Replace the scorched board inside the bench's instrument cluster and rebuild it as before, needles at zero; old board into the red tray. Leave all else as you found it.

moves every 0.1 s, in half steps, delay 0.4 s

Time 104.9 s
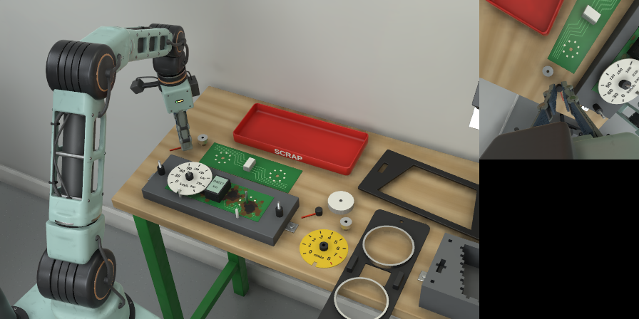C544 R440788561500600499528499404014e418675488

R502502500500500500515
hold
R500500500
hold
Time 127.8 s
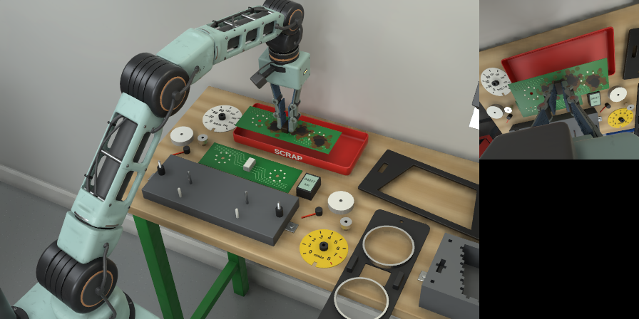C544 R504775560499600499588501453015e449694494

hold
R500500500
hold
hold
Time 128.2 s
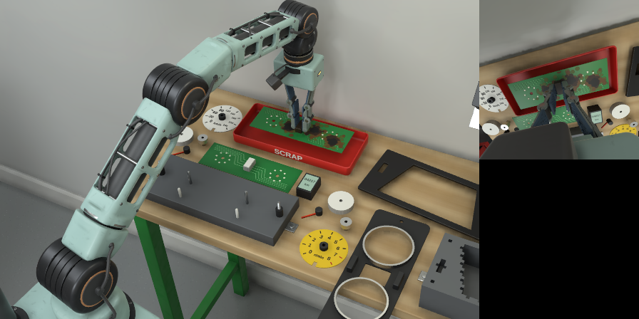C544 R509781564499600500588501453015e452700498

hold
R498514500
R498528500500502500500
R498536500
R498534500
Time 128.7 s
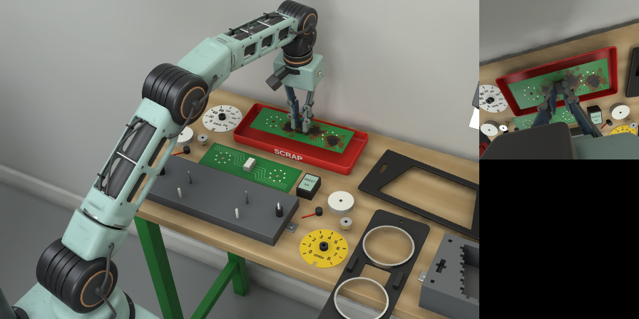C544 R508781564500600500588500453015e452700498

R498526500
R500516500
hold
hold
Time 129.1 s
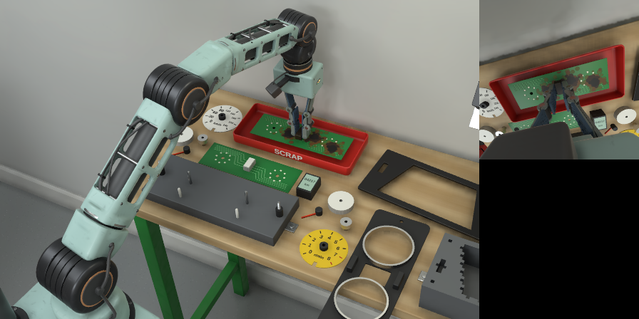C544 R508787564500600500588500453015e452701498

R500504500500500500515
R500502500
hold
R500498498
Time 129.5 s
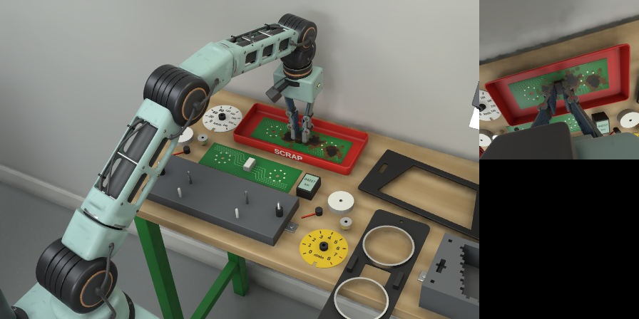C544 R508789564500600500588500453015e452701498

hold
hold
hold
hold
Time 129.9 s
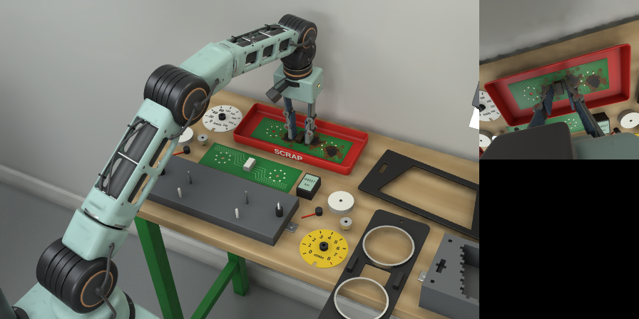C544 R508790564500600500588500453030e452701498

R500482500
R494464497500500500503
R472458482500500500503
R446464467
R427474454
R416486447
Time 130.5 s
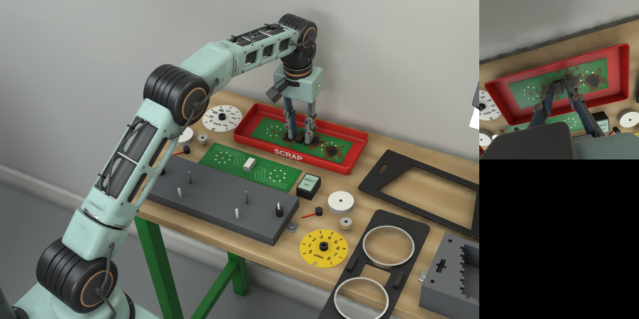C544 R508788564500600500588500453030e452701498

R412500444
R414508447
R437518460498502502500
R459524473
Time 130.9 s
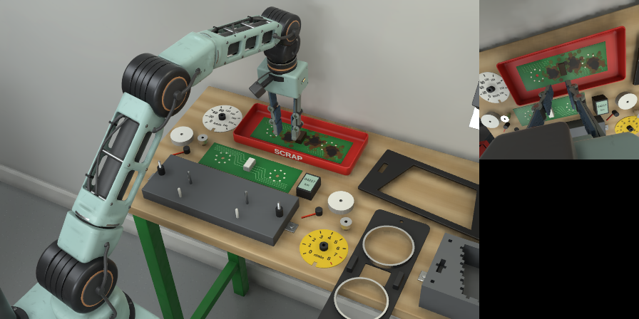C544 R498780557500600500588500453033e444688491

R479522487
R494510497
R500504500
hold
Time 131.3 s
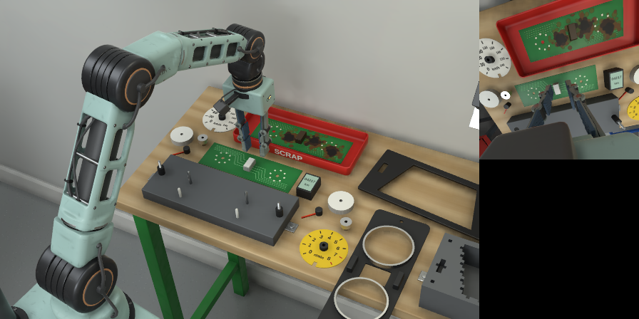C544 R480782547501600501588500452033e433676481

hold
hold
R500516500
R498530500
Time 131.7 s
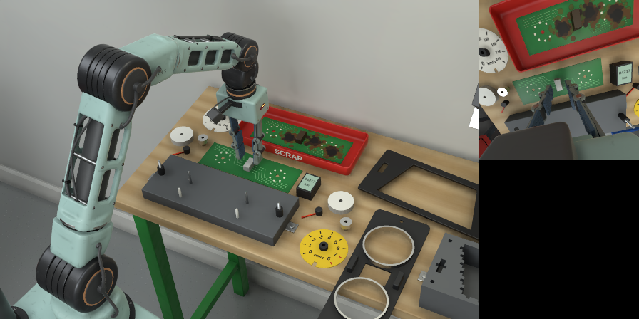C544 R477785545500600500588500452033e432675481

R498528502
R498516500
hold
R500502500
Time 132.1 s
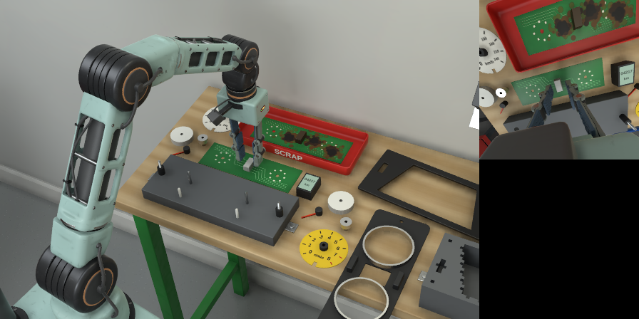C544 R477788545500600500588500452033e433676482

R500500500500500500474
hold
R500500500
hold
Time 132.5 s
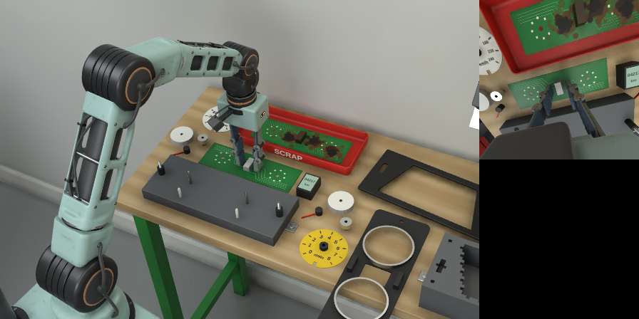C544 R477790545500600500588500452033e433677482

hold
hold
hold
hold
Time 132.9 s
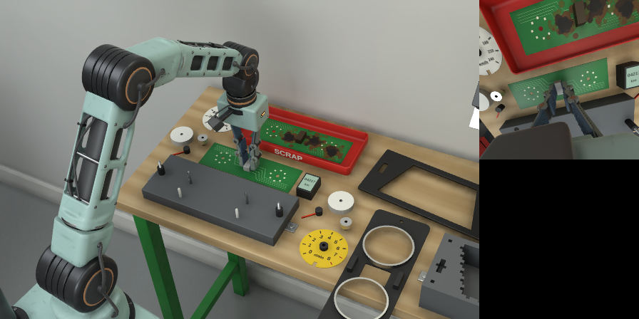C544 R477790545500600500588500452015e433677482

R498482498
R495462493
R485440478
R475430459
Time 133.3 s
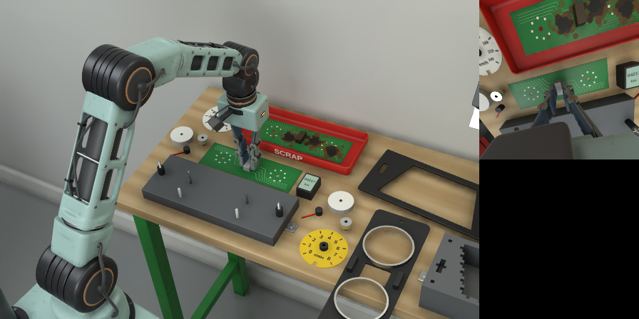C544 R477790545500600500588500452015e433677482

R465432441
R456444432
R453458425500500502500
R453474425
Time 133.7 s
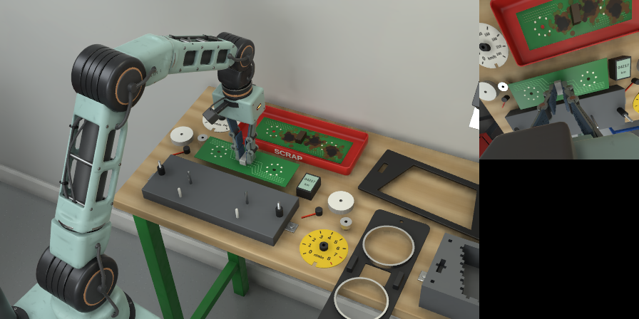C544 R475781542500600500588500452015e430673478

R463494441
R475510462
R488514482
R497510496
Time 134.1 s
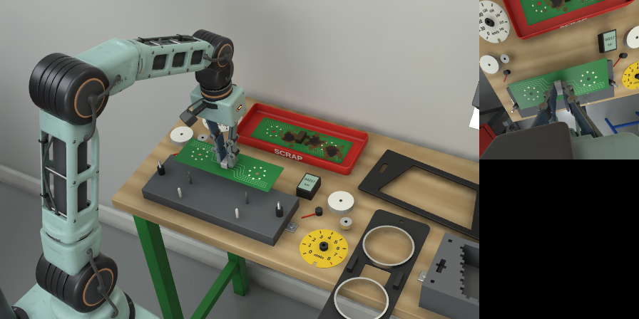C544 R464769524500600501588500452015e417664458

hold
hold
R500500500
hold
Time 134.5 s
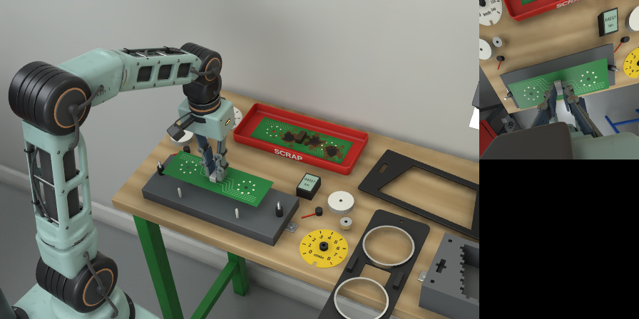C544 R461771519500600500588500452015e414663455

hold
R498504500
R498508500
R498510500
R500512500
R500522500
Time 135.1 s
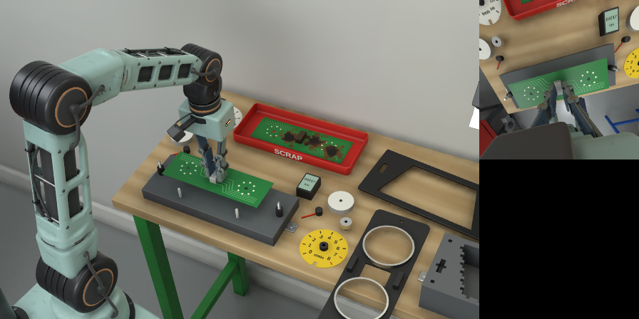C544 R461771519500600500588500452015e415663455

R500532500
R500536500
R500536500
R500526500
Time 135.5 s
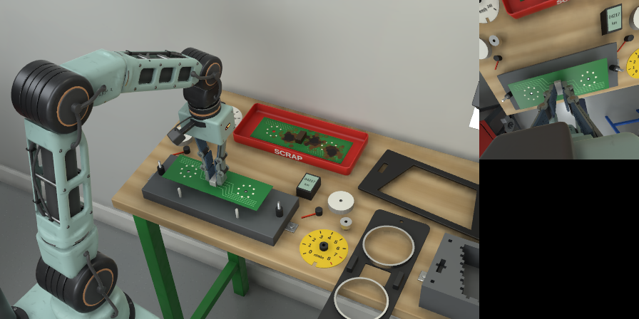C544 R460775519500600500588500452015e416663456

R500514500
hold
hold
hold
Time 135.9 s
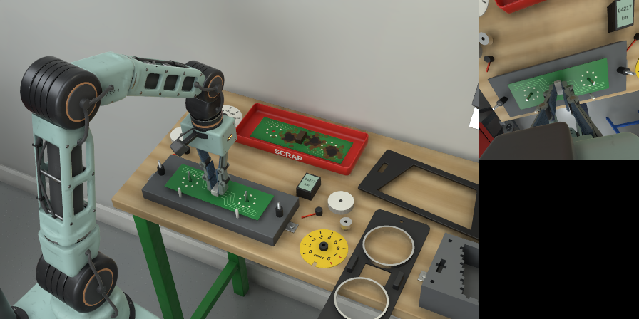C544 R461782519500600500588500452015e418664459

R500502500500500500515
hold
hold
hold
hold
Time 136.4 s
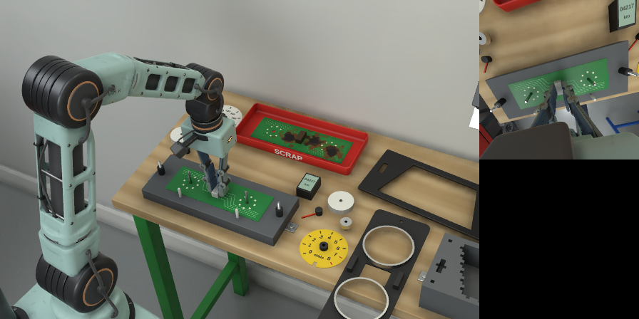C544 R461783519500600500588500452015e418664460

hold
hold
R500482500
R504466501500500500520
R522458501
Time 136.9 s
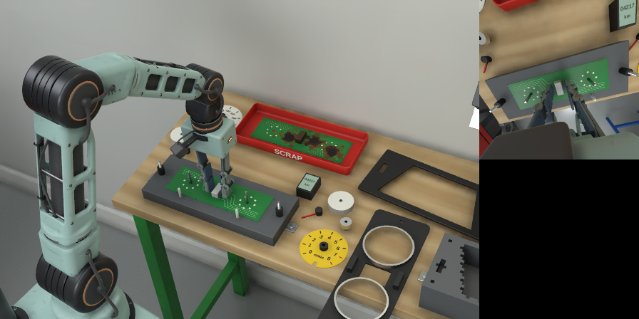C544 R461783519500600500588500452030e418664460

R548460504
R572472507
R588484509
R595492510
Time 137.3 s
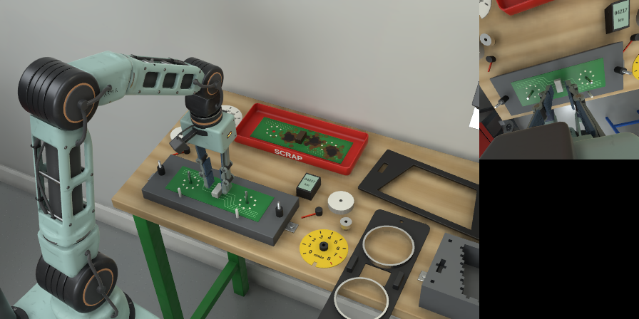C544 R461778519500600500588500452036e417664458

R597498510
R595506510
R593514510
R590522509
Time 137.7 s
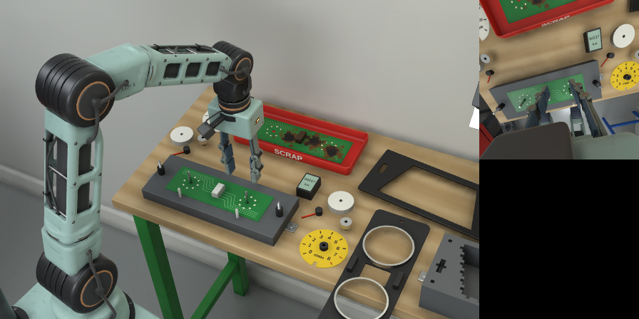C544 R478772521500600500588500452050e422665462

R582528508
R558534505
R532534504
R512522502
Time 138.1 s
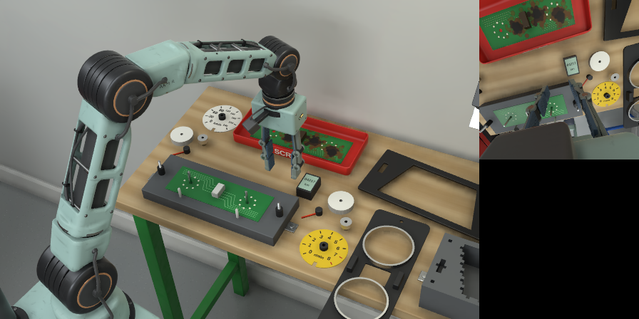C544 R501775523499600499588500452050e438674472

R504510502
R500504502
hold
hold
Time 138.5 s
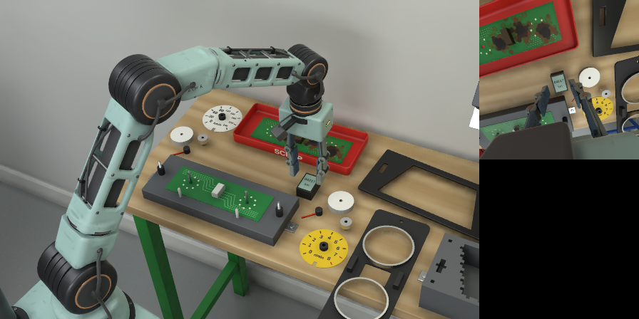C544 R510781524499600499588500452050e444678475

hold
R498518498
R498534498
R500530500
R500516502
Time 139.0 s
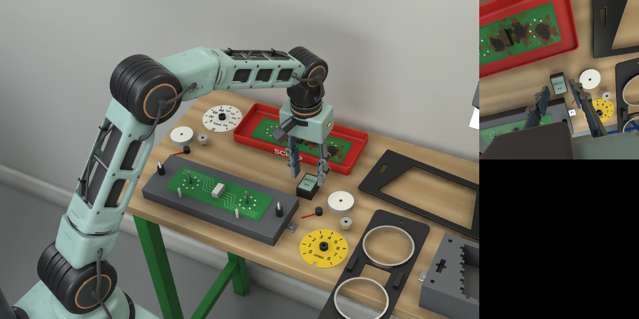C544 R510782524500600500588500452050e445679476

R500506500
hold
hold
R500500500500500500477
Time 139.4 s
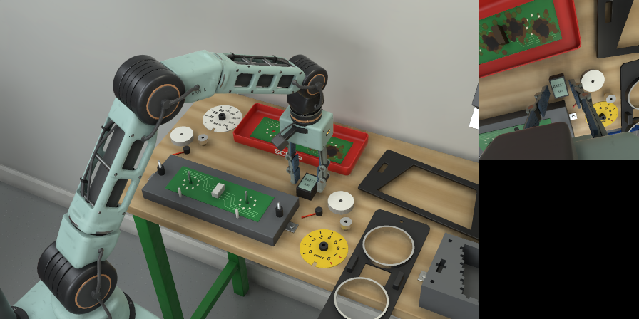C544 R510787524500600500588500452050e446680477

hold
R500502500
hold
hold
hold
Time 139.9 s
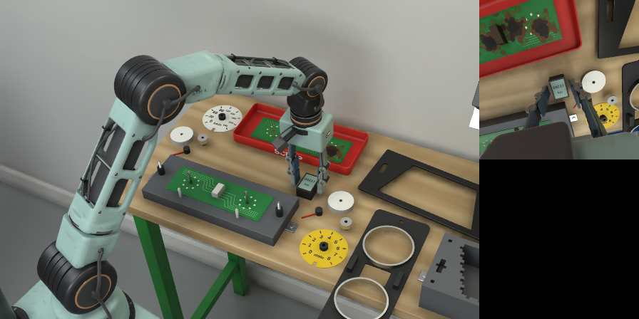C544 R510788524500600500588500452050e446680477

hold
hold
R494482499
R482462498
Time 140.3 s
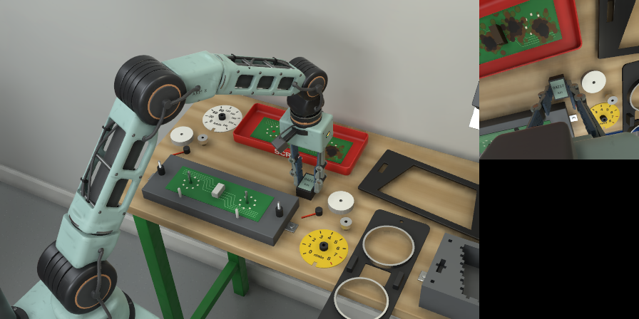C544 R510788524500600500588500452035e446680477

R454448496
R428448493
R410452491
R403462490
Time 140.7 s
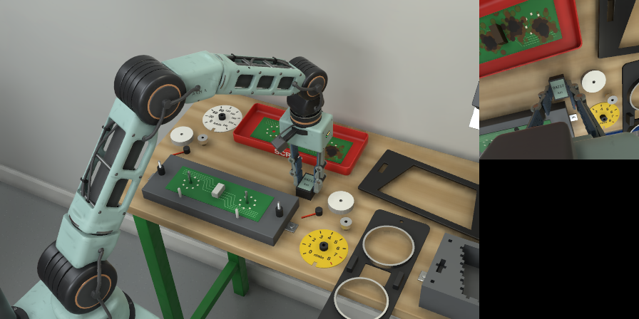C544 R509786524500600500588500452035e444678476

R401474489
R401482489
R396488491
R402496492
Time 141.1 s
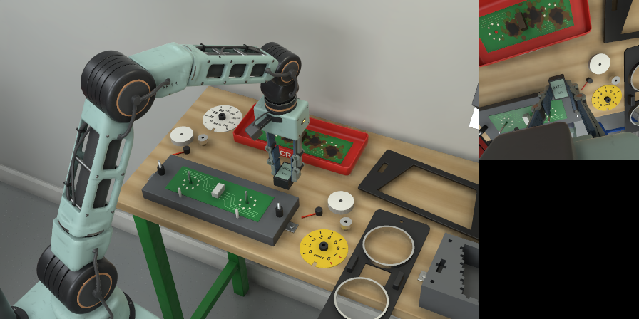C544 R492775522501600500588499452035e430669467

R424508492
R450514494
R476514499
R492508501
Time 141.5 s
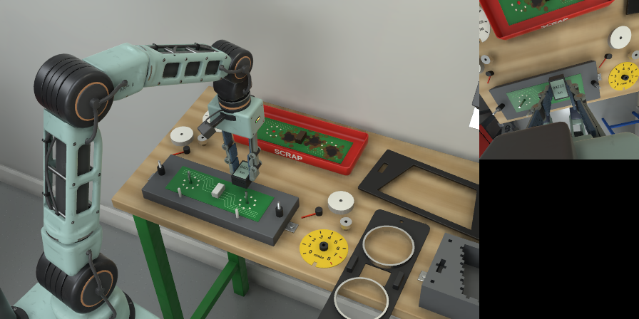C544 R473771520501600500588499452035e420664460

R500504500
hold
hold
R500500500
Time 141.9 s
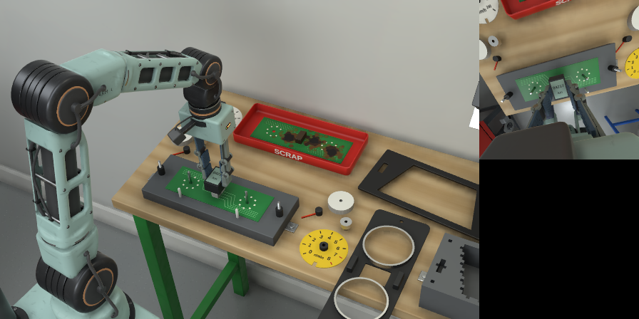C544 R461774519500600500588499452035e415663456

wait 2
R500506502
R500512502
R500514500
R500512500
